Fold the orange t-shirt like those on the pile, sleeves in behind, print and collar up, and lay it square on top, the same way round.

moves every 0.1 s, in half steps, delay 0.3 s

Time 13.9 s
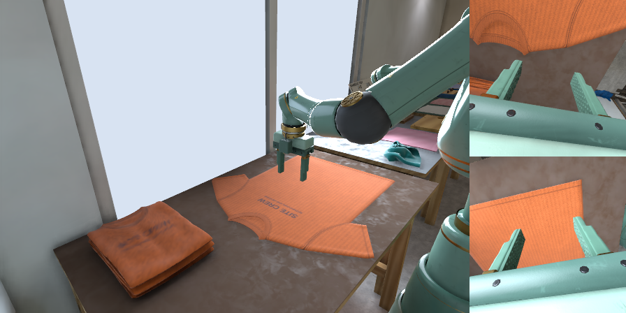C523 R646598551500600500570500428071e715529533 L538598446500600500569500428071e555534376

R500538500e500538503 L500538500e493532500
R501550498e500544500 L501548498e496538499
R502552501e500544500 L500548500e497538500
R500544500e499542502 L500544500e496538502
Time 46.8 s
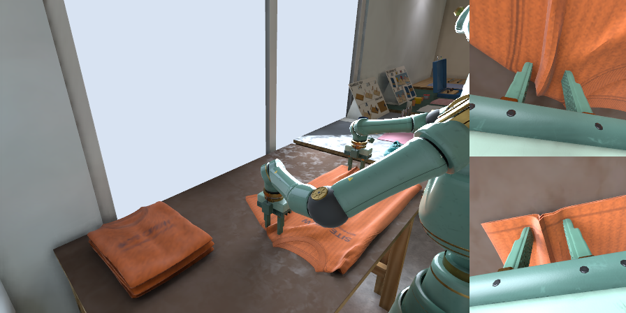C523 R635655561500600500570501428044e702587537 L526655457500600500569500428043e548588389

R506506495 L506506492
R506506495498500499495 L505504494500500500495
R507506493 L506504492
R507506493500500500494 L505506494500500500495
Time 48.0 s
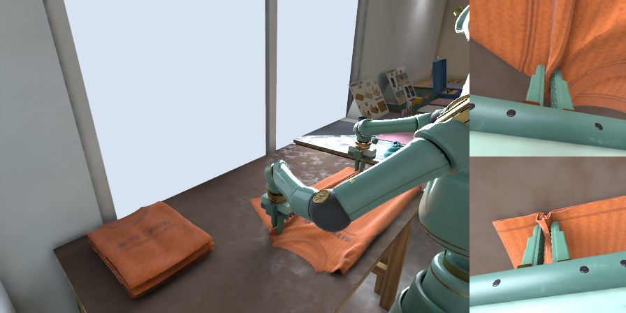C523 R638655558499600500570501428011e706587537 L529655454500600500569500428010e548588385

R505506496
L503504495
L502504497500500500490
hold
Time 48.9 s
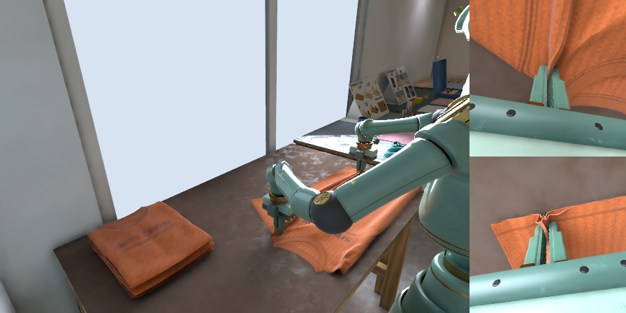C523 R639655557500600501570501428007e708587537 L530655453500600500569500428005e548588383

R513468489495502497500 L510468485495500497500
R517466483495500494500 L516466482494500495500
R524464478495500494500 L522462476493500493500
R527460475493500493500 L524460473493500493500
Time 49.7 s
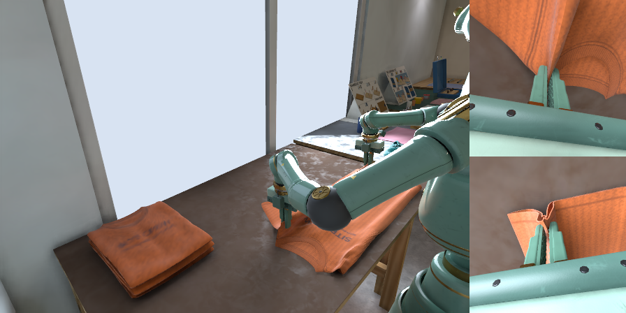C523 R645644551505600495569493428007e713581540 L536644446505600494569492428004e545582378

R527460473490500493500 L525460471493500493500
R529460474491500491500 L525460471493500493500
R527460475493500493500 L524460473493500493500
R527462473493500493500 L526460474491500491500
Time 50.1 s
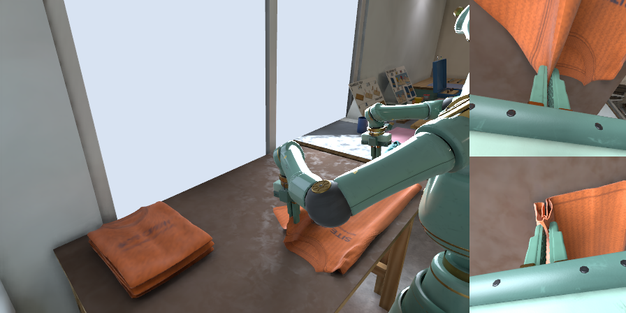C523 R650635546510599490569486429007e717576541 L541635440510599489569485429004e542576374

R527460473493500493500 L527460473491500491500
R527460473492500494500 L527460473492500494500
R527460473493500493500 L528460471494500495500
R528460471493500493500 L528458471495500494500
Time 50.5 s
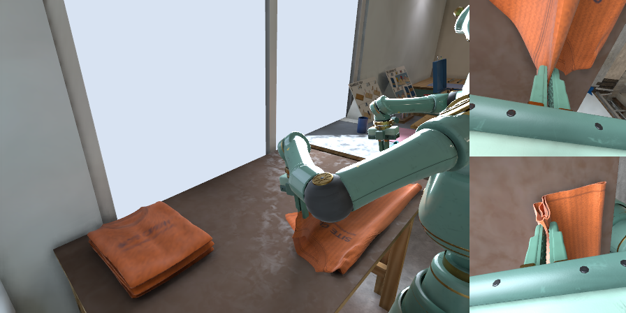C523 R656628541514598486568480430007e721570543 L546628435514598485568480429004e541570371

R528460471492500494500 L527460470493500493500
R528460471492500494500 L528460471493500493500
R528460471495500494500 L528458471493500493500
R528458471495500494500 L528458471493500493500
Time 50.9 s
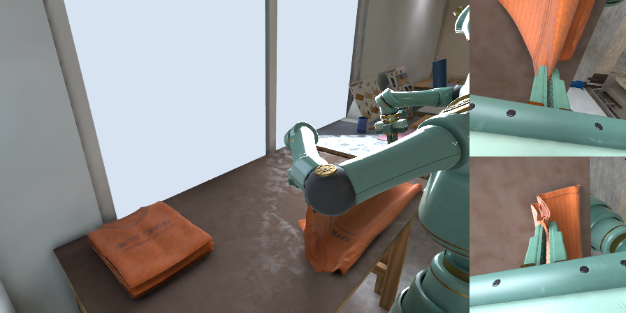C523 R662618534519596481567473431007e724564543 L552618429519596480567473431004e540564367

R528458471493500493500 L527460473494500495500
R527460473493500493500 L528460471494500495500
R527460473492500494500 L528460471493500493500
R528460471494500495500 L528460471493500493500
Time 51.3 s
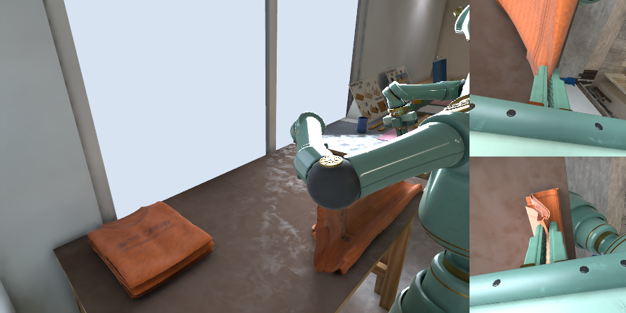C523 R667610529522595477566468432007e728558543 L558610423523595477565467432004e540559363

R527462473495500494500 L526462474495500494500
R517476483 L516476484
L505492494497500498500
hold
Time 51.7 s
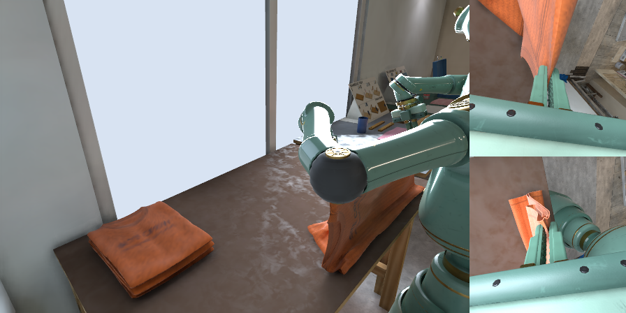C523 R674601522526593473565462434007e732553542 L564600416527592472564461433004e540554360

hold
hold
hold
L500498500
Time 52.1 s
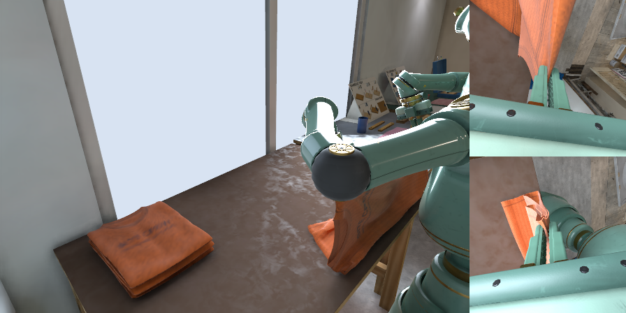C523 R676598520528592471564460434006e733552542 L566597414528591470563459434004e541552359

hold
L501498498
hold
hold
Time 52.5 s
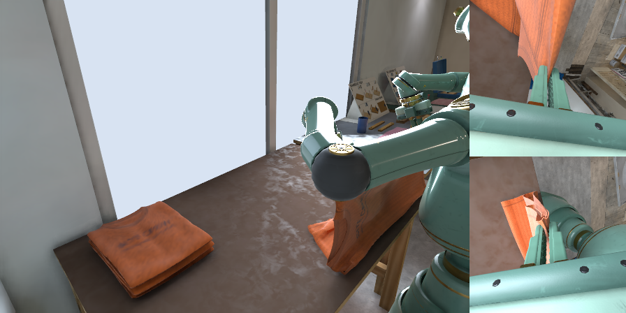C523 R676598520528592471564460434006e733552542 L566597414528591470563459434004e541552359

hold
hold
hold
hold
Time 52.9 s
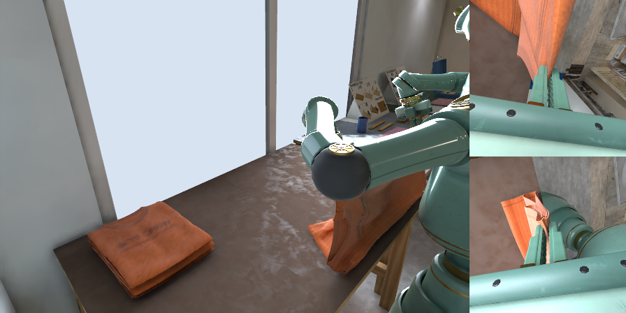C523 R676598520528592471564460434006e733552542 L566597414528591470563459434004e541552359

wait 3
R494504505498500499500 L495504506
R488510513497500498500 L488510513498500499500
R486512517 L483512517497500498500
R484512516500500497500 L483512517
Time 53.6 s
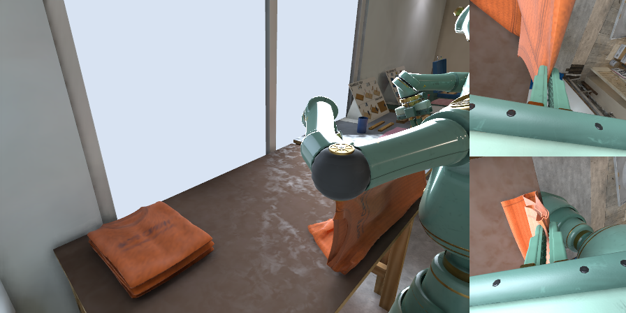C523 R676598520528592471564460434006e733552542 L566597414528591470563459434004e541552359

R484512516500500497500 L485512514498500499500
R484514516498500499500 L485514514498500499500
R483520520497500498500 L482520519500500497500
R480526520 L479526522498500499500
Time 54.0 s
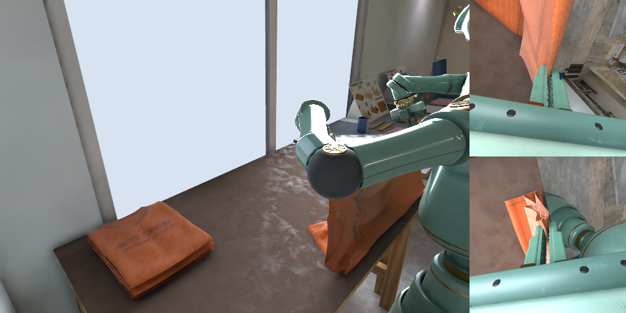C523 R673600523530591470563458435006e729553544 L563600418529590469563457435004e539554363

R479530522498500499500 L479530522498500499500e495510524
R479530522 L480530520498500499500
R479530522498500499500 L479530522498500499500
R479530522 L478530521498500499500
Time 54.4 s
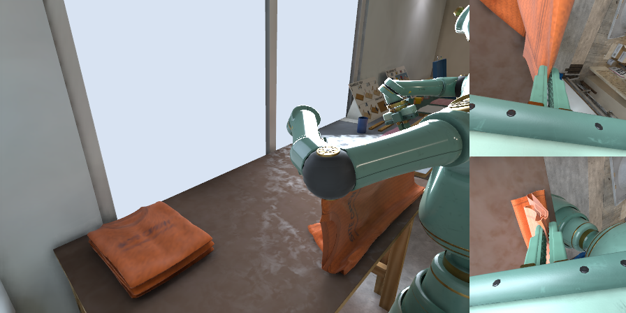C523 R669605527531589468562455436006e724556545 L559604422531589468562455436004e538556367

R479530522500500497500 L478530521498500499500
R480528520 L479530522
R480530520498500499500 L479530522498500499500
R479530522e474528499 L480530520
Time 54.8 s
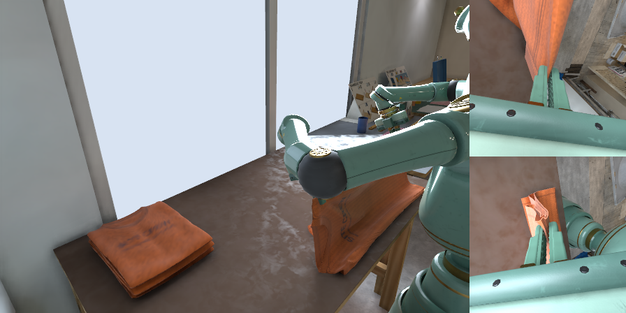C523 R664612532532589466562453437006e719560546 L554611427533588466561453437004e538559373

R478530524 L479530519498500499500
R479530522500500497500 L478530521
R480530520 L479530522498500499500
R482528519 L480528520
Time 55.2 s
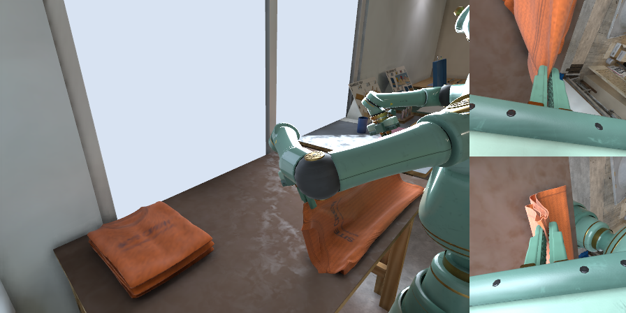C523 R659618537533588465561452437006e713565546 L550618431534587465561451437004e538564379

R489516512500500500500 L489516512
hold
hold
hold
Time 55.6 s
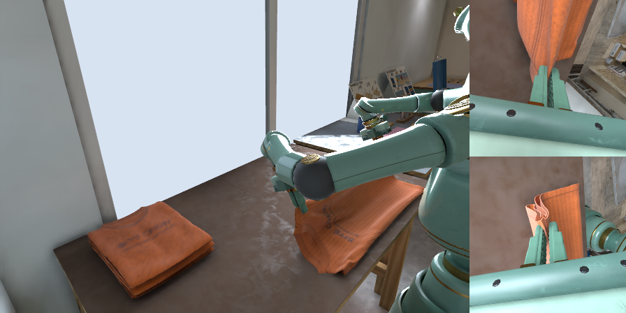C523 R655625542535587464560450438006e706570545 L545625436535586463560449438004e538568385

R500500500
L500500500
hold
hold
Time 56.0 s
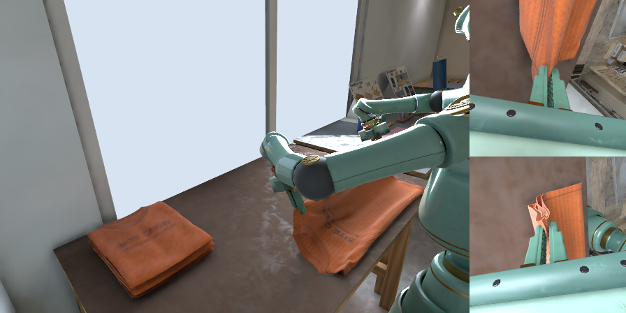C523 R654626542534587464560450438006e706570545 L545625437535587464560450438004e538568386

hold
hold
hold
hold
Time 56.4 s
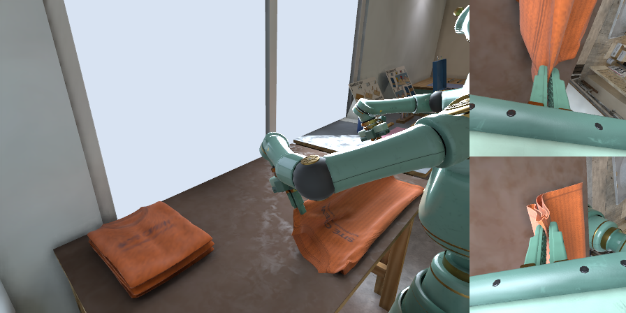C523 R654626542534587464560450438006e706570545 L545626437535587464560450438004e538568386

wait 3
R494512508 L493512507
R486524517 L484526516
R480530520 L480532520
R480530520 L482530519
R482530519 L482528519
R482530519 L482530519
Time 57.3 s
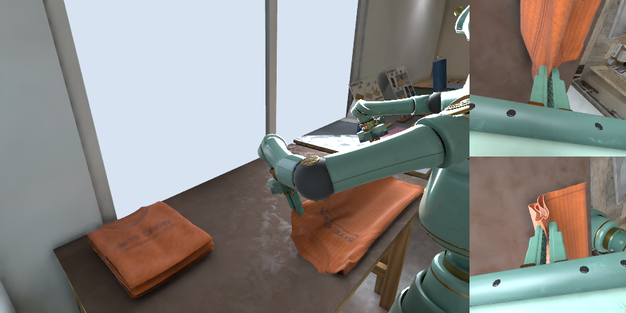C523 R653629544535587464560450438006e703572545 L543628438535586464560450438004e539570388

R482530519 L482530519
R480530520 L480530518
R482530519 L480530518
R483528517 L482530519
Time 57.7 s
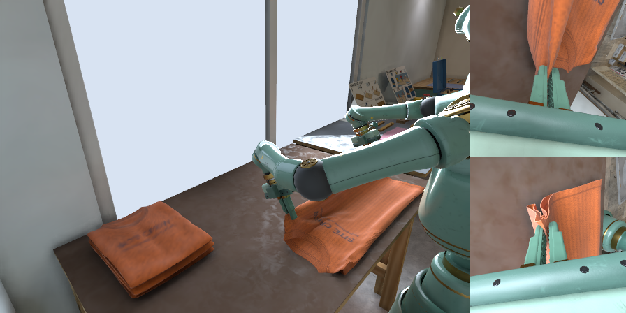C523 R648635548535586464560450438006e697576543 L539635443535586464560449438004e541574395

R486524517 L487526515
R488522513 L489520512
R490518510 L490518510
R491518509 L490518510
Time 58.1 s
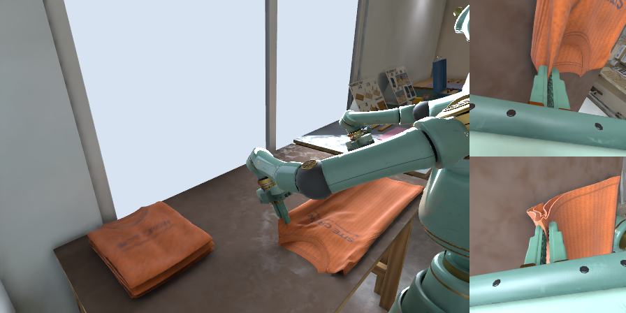C523 R645641552535586464560450438006e689580541 L535641447535586464560449438004e544578403

R490518510 L490518510
R490520510 L490520510
R489518512 L490520510
R490516510 L491518509
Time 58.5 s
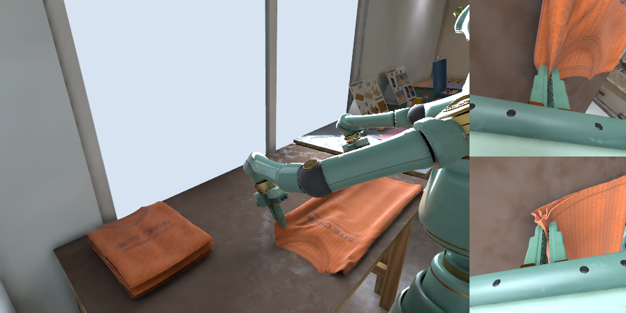C523 R642646555535587464560450438006e683582538 L532646449535586464560450438004e546580408

R495510506 L494510505
hold
hold
L501498498
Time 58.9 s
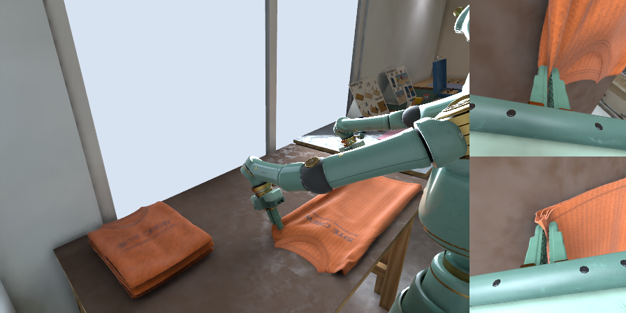C523 R639651558535587464560450438006e676583536 L530651452535586464560449438004e549581414

hold
hold
hold
R499496502502500501505 L499498502502500501510
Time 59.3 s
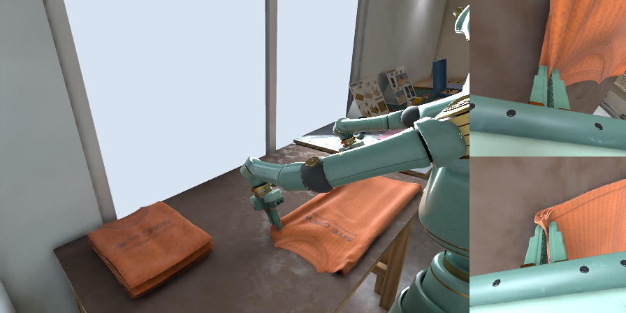C523 R639652558534587464560450438006e676583535 L530651452535587464560450438004e549581415

R495496504503500502516 L495496504503500502518
R494496505503500502500 L494494505503500502500
R493494507502500504506 L494494508504500505507
R491490509505500506500 L492490511505500506500
R490484510509500509507 L490484510507500507506
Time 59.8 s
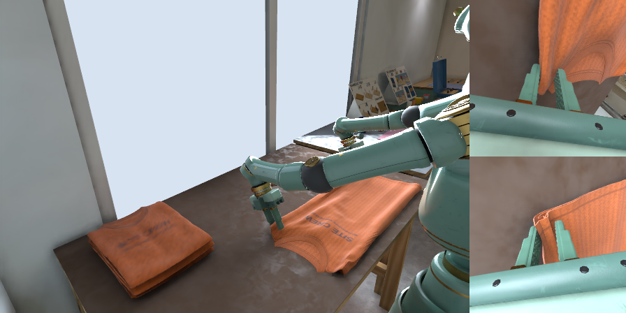C523 R639651559534588465561452437022e676582536 L529651453534587465561451437022e549581415

R489482512509498509500 L487482511509500509500
R489482512509500509506 L487482511509500509507
R487482511509500509500 L486482512509500509500
R489482512509500509507 L489482512511500508506
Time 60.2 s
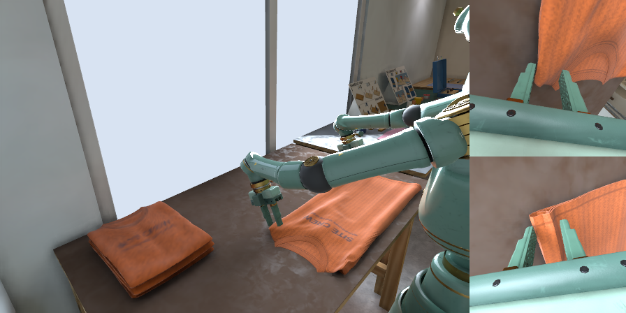C523 R636649561529591470563458435035e678582537 L527649455529590469563457435035e548580413

R493476507510500510500e530502507 L495474506512500511500
R497468500513500512506e545502510 L500468500512500511506e488500455
R504462498513500512500 L501464498513500512500
R504462498512500514506 L501462498513500512506
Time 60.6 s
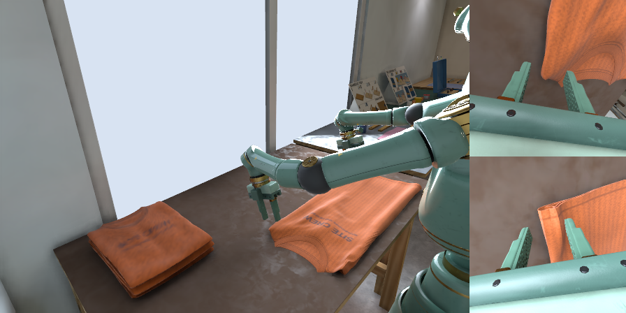C523 R634645563524594475565465433048e681580538 L524645458524594475565465432048e546579410

R502464497512500514500 L502462497512500511500
R501466498512500511500 L502466497512500511500
R501478498505500506500 L501478498
R501492498500500503500
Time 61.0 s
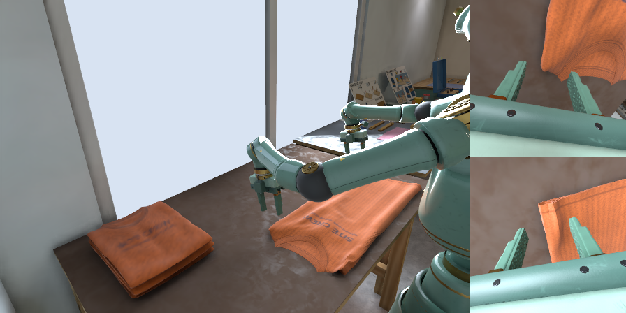C523 R634637563514598486568481430060e691580541 L524637458514598485568480429060e543578399

L500500500500500500500
R500500500 L500500500
hold
hold
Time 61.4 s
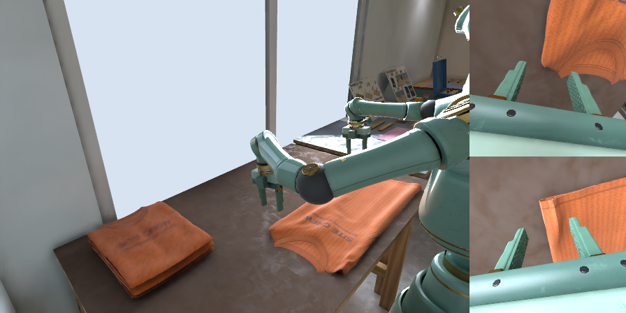C523 R634633563509599490569487429060e697579542 L524633457510599489569486429060e542576394

hold
B496500505
B486501519
B474502536
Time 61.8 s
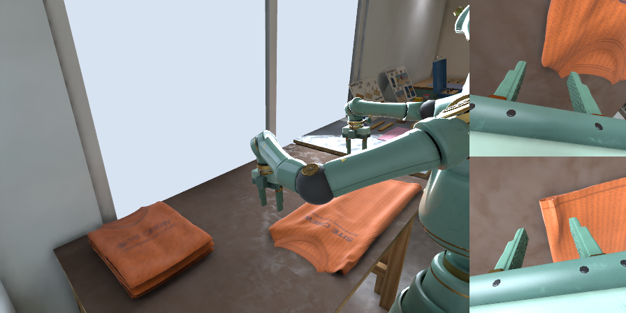C523 R634633563509599490569486429060e697579542 L524633457510599490569486429060e542576394

B466502548
B465501550
B472501540
L501500506 B484501523
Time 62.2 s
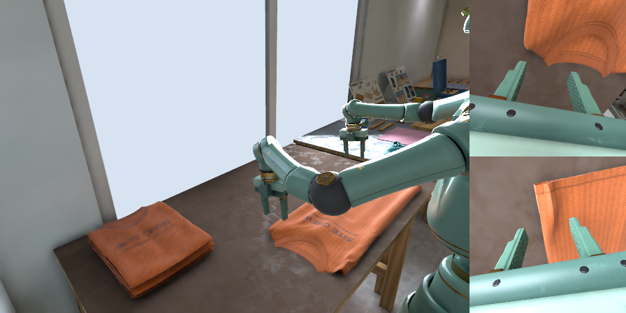C523 R628633554510599490574486434060e693579539 L527633441511599490574485434060e547576383

hold
hold
hold
hold
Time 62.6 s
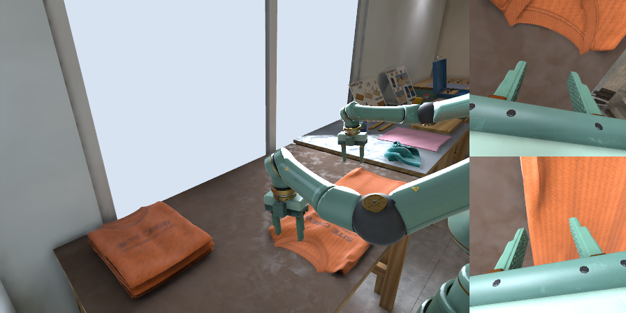C523 R622633542511599492580486442060e687579532 L533633419511599492580486442060e560576360

hold
hold
R498500499500498500503 L505500503500498500504
R487498488500486503500 L532498518500486503500
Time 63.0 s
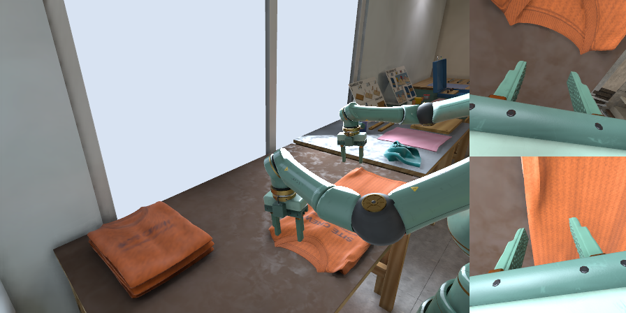C523 R622633542511599492580486442060e687579532 L532633419511599491580486442060e560576360

R475498477500474503503 L561498532501474506507
R468498472502470504500 L574500538501468506500
R468500472501470506503 L574500541502466504503
R467500471501468506500 L576500542502466504500
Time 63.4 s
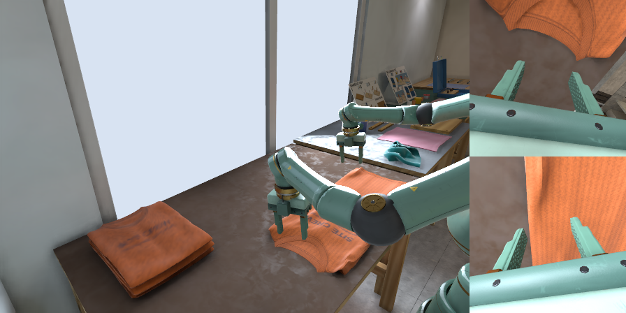C523 R620633541510599493584487448066e686579532 L537633422510599492584487448067e560577360

R468498472501468506503 L576500542502468504503
R468498469501468506500 L574500541502468504500
R468498472501470506503 L574498541500468503503
R468500472499470504500 L574498541500468503500
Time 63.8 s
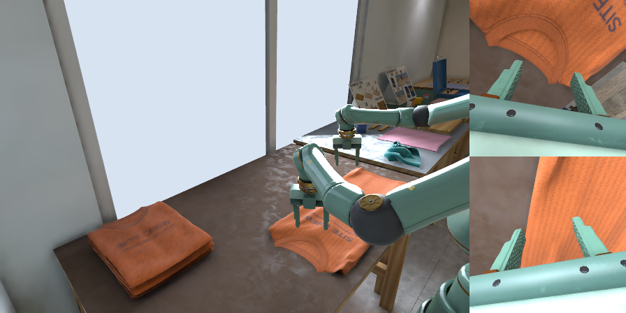C523 R613633535509600496595491469072e681581530 L553633431507600496595492470073e561578361

R468500472499468504500 L574500541502468504503
R468498472502468504500 L574500541502466504500
R468498472502470504505 L574498541501466506504e511510550
R468500469501470506500 L574498541501468506500
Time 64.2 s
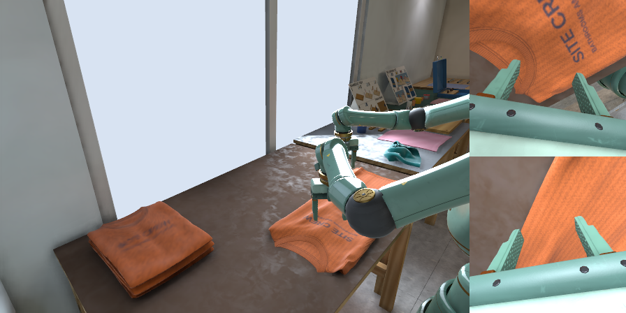C523 R606633529506600497599494489075e676582527 L567633439505600498599495491076e561579368

R469500471501470506503 L572502540502468504500
R468498472501468506500 L568506532502470501500
R467498471501468506500 L561510524500472500500
R471504472500474503500 L558512522500472500500
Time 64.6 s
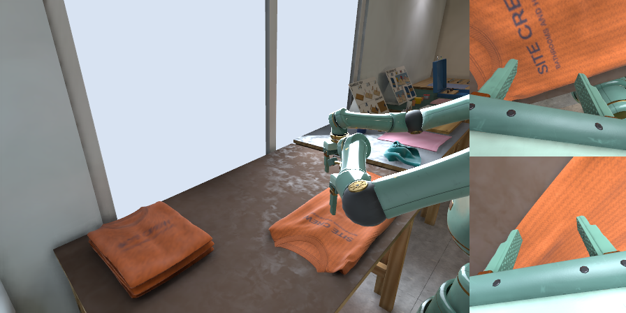C523 R598633522503600499599497516083e670583523 L585633449500600500598500519083e563580379

R476510475500476500500 L558512522501472498500
R476512478500476500500 L558512522501474498500
R475514477500478503500 L559512520500474500500
R476514475500478503500 L559512520500472500500e528516540
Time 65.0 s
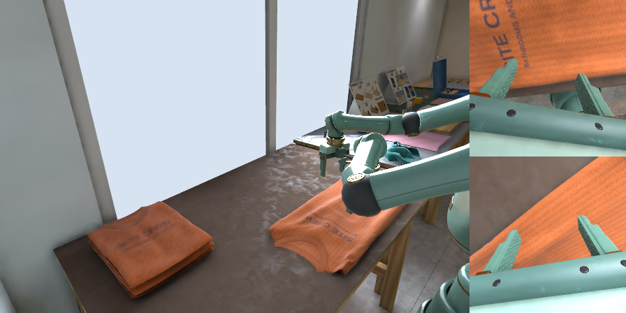C523 R592634516501600500593500537083e665584519 L599636455499600500592501540083e566581389

R478512476500478500500 L558514522500472500500
R476510475500478500500 L560514523501474498500
R476512478500478500500 L556512521501476498500
R478512476500478500500 L535506510500484500500
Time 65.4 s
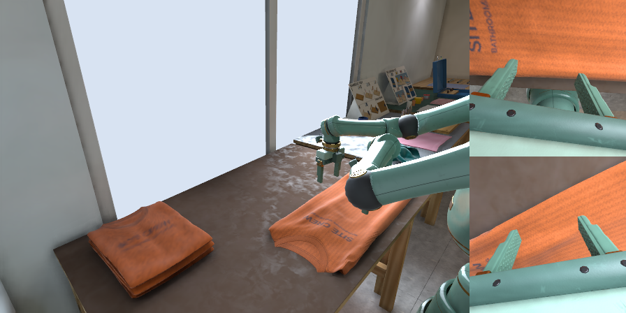C523 R586637511500600500585500553083e659585514 L611639459500600499581501558083e571584398

R478512476502478501500 L512500504
R486506485502486501500
hold
R500498500
